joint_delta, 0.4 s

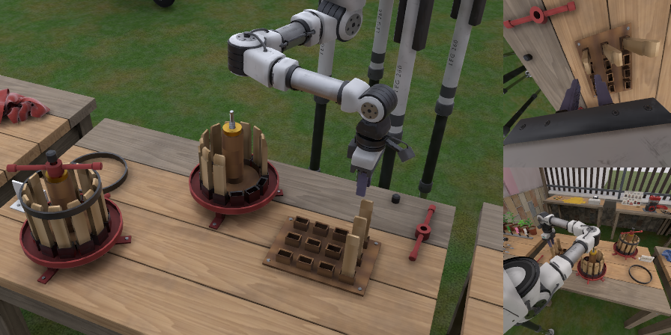R joints -2 93 -88 104 -86 92 -10, 534 401 192, 0 -1 -100, 90 43 0, 28. Torso joints 664. Base. Camera 1329 1016 1016, -48 -62 -62, -79 61 -1

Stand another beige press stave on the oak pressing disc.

R478462469482453476475500 T501 B500500500
